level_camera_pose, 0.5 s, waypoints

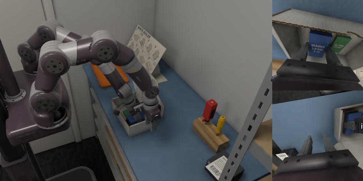R 81 796 734, 7 100 1, -46 2 89, 39. L 15 906 902, 30 94 16, -45 -1 89, 57. Base. Camera 956, 1 63 78, 100 -1 0
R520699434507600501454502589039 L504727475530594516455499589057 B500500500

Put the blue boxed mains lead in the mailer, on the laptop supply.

R520699433 L504729475529594516455499589073
